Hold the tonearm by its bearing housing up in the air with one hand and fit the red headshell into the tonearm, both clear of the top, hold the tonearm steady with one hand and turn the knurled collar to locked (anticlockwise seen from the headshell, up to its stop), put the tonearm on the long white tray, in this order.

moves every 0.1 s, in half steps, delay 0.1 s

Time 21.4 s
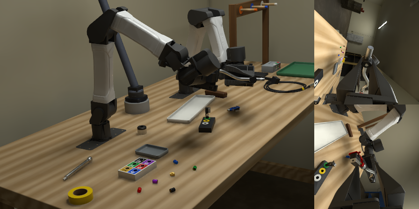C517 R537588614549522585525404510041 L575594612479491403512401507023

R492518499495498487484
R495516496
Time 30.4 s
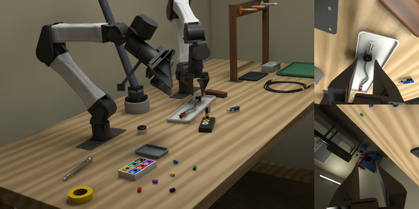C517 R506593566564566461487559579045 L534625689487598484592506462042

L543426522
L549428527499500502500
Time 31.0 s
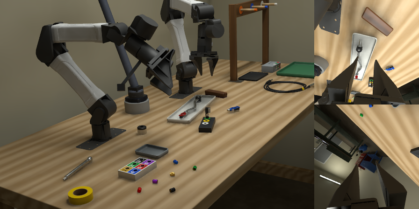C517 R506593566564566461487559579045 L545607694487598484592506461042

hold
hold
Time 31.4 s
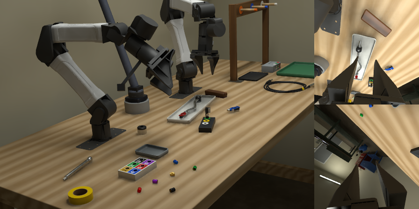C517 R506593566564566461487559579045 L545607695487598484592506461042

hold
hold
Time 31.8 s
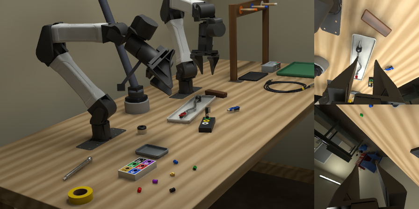C517 R506593566564566461487559579045 L545607695487598484592506461042

hold
hold
hold
hold
hold
hold
hold
hold
hold
hold
hold
hold
hold
hold
hold
hold
hold
hold
hold
hold
hold
L499496497
hold
hold
hold
hold
hold
hold
hold
hold
hold
hold
hold
hold
hold
hold
hold
hold
hold
hold
hold
hold
hold
hold
hold
hold
hold
hold
hold
hold
hold
hold
hold
hold
hold
hold
L499496497
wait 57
L499496497499500502500
done
